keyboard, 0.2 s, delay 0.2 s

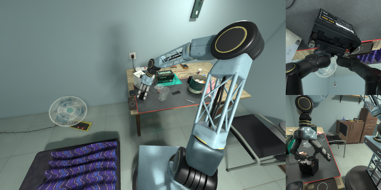R -16 642 648, -39 92 -3, -4 -5 -100, 11, tips 0 -18 158, 30 122 159, 0 16 160, -30 124 157. Base. Head 2 48. Camera 1497, 0 74 67, 100 0 0

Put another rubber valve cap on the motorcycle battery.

> f1 x1
